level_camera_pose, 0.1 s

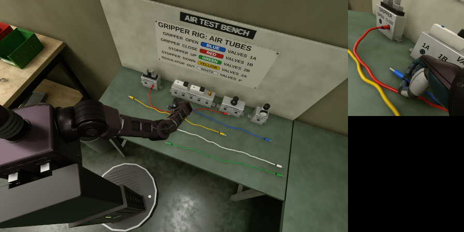R -1 1048 614, -34 94 1, 3 0 100, 9, tips 15 24 91, 15 54 92, 5 36 62, -8 34 56, -18 33 50. Base. Camera 1046, 1 89 46, 100 -1 0
R500762403466594501503500600009t500500500i500500500m500500500r500500500l500500500 B500500500

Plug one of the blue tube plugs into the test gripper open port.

R500763403466594501503500600001t500505500i500495500r500500499
